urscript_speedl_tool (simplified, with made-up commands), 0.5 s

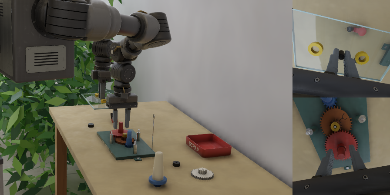R -69 565 1664, 0 100 0, -94 0 -35, 35. L -166 518 1899, 0 100 0, 34 0 -94, 13. Base. Camera 627, 1 26 97, 100 -5 0

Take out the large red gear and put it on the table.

right: speedl(in_tool([-0.001, 0.000, 0.001, 0.00, 0.00, 0.00]), a=5)
right: rq_move(255)
left: speedl(in_tool([0.000, 0.000, 0.000, 0.00, 0.00, 0.00]), a=5)
left: rq_move(255)
set_base([0.000, 0.000, 0.000])
